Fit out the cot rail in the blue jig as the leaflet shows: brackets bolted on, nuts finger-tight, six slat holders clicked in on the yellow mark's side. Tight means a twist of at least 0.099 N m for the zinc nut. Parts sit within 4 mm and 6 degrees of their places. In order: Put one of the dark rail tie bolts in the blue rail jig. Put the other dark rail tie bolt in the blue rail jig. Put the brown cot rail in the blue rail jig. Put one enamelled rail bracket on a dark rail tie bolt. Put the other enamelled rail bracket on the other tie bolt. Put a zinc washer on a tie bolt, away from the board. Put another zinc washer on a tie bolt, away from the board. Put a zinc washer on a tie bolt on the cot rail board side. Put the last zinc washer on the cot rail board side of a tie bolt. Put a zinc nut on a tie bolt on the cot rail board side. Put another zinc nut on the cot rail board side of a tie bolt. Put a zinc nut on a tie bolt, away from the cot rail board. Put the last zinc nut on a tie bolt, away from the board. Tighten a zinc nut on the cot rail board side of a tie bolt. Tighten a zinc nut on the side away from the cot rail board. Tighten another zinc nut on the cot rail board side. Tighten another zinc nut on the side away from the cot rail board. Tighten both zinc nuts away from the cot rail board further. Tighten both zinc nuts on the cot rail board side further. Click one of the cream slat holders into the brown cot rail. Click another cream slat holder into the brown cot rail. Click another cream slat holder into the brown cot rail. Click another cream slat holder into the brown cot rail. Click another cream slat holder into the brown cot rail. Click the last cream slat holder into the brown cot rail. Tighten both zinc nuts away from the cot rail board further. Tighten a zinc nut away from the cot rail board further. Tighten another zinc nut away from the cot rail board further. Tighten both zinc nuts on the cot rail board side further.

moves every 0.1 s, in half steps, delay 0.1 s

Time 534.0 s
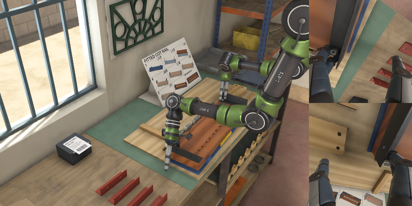C533 R594737646499600499471499404126t500414640i512554647m488576646e654663575 L513737514500600501470501404126t500586640i512426646m488445647e589664483

Ri500505500 Li500510502m500494501
Ri500505499 Li500511502m500490500
Ri500505498 Li500513502m500486498
Li500516503m500480495
Ri500505498 Li500519503m500474492
Li500521503
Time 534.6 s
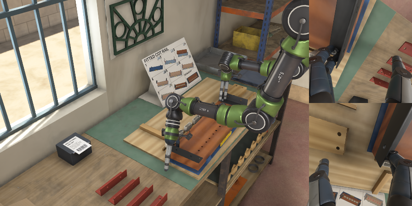C533 R594737646499600499471499404126t500414640i512554646m488576646e654663575 L513737514500600502470502404126t500586640i512434646m488443650e589664483

Ri500505500 Li500523503m500475491
Ri500505501 Li500524503m500475491
Ri500504502
Ri500502503
hold
Ri500508501m500495500
